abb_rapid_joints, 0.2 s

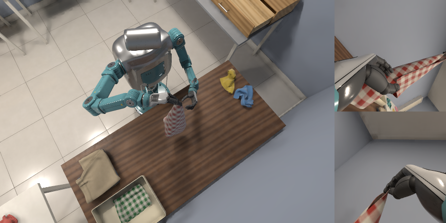R joints 124 48 -77 98 85 -24 31, 542 -79 672, 56 66 -50, 38 33 87, 0, tips 10 49 121, 20 39 121, 4 52 128. L joints 14 16 -17 113 103 -24 31, 480 45 323, 0 -90 43, -100 0 0, 36, tips 15 -21 124, 21 -73 125, 4 -72 125. Torso joints 305. Base. Camera 755 -288 1487, -24 16 -96, 55 83 0
T_ROB_R: MoveAbsJ [124.5,47.6,-76.9,98.3,85.0,-24.5,30.6], vmax, fine, tool0;
T_ROB_R: g_MoveTo 0.0;
T_ROB_R: Set_thumb [9.7,48.6,120.8];
T_ROB_R: Set_index [20.0,39.2,121.1];
T_ROB_R: Set_middle [4.4,52.3,128.0];
T_ROB_L: MoveAbsJ [14.3,15.7,-17.5,113.2,103.5,-24.3,31.1], vmax, fine, tool0;
T_ROB_L: g_MoveTo 36.3;
T_ROB_L: Set_thumb [15.0,-21.2,124.5];
T_ROB_L: Set_index [21.2,-72.6,125.1];
T_ROB_L: Set_middle [4.1,-72.5,125.0];
Set_torso [305.3];
Set_base [0.0,0.0,0.0];

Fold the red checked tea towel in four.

T_ROB_R: MoveAbsJ [124.5,47.6,-76.9,98.3,84.9,-24.5,30.7], vmax, fine, tool0;
T_ROB_R: Set_thumb [18.7,70.5,109.3];
T_ROB_R: Set_index [18.4,27.3,113.7];
T_ROB_R: Set_middle [5.0,35.8,119.2];
T_ROB_L: MoveAbsJ [14.4,15.8,-17.9,113.5,102.8,-23.7,31.5], vmax, fine, tool0;
T_ROB_L: g_MoveTo 35.1;
T_ROB_L: Set_thumb [15.1,-23.2,124.5];
T_ROB_L: Set_index [21.2,-70.7,125.1];
T_ROB_L: Set_middle [4.1,-70.4,125.0];
Set_base [0.0,-0.2,0.0];
